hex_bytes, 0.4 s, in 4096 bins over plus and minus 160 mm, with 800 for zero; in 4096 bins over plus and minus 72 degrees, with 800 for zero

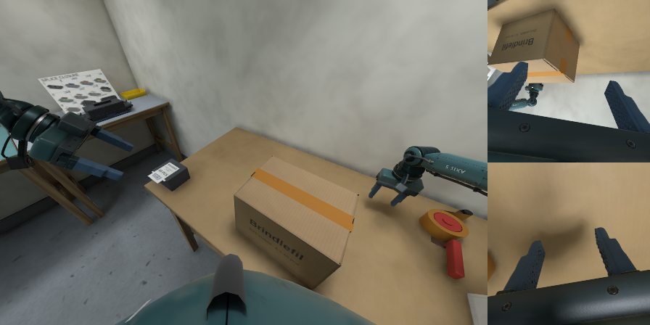R 536 517 381, 0 100 0, -85 0 52, 62. L -288 246 293, 65 74 19, -27 -1 96, 94. Base. Head -4 41. Camera 600, 0 66 75, 100 0 0

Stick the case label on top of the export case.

8008008008008008007038008008008008008002549599DB887800800
